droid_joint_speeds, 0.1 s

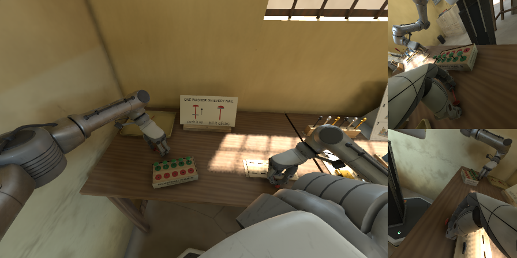R joints -49 45 47 135 107 -90 -43, 162 -466 847, -22 19 -96, 64 77 0, 0, tips 19 45 122, 19 57 123, 7 48 70, -11 45 61. L joints 86 5 -78 53 123 -84 -95, 574 -153 847, 1 0 -100, 90 43 1, 55, tips 13 -15 134, 26 -87 136, 7 -87 135, -11 -43 71. Torso joints 682. Base. Head -34 43. Camera 122 -50 1386, 60 -41 -68, -57 -82 0

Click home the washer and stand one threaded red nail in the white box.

[0.01, -0.01, -0.02, -0.01, -0.02, 0.00, -0.01, 1.00, 0.000, 0.000, 0.000, 0.000, 0.000, 0.000, 0.000, 0.000, 0.000, 0.000, 0.000, 0.000, 0.07, -0.01, -0.16, -0.04, 0.16, 0.07, -0.07, 0.57, 0.000, -0.010, 0.000, 0.000, 0.010, 0.000, 0.000, 0.010, 0.000, 0.000, 0.000, 0.000, 0.008, 0.000, 0.000, 0.00, 0.00, 0.00]
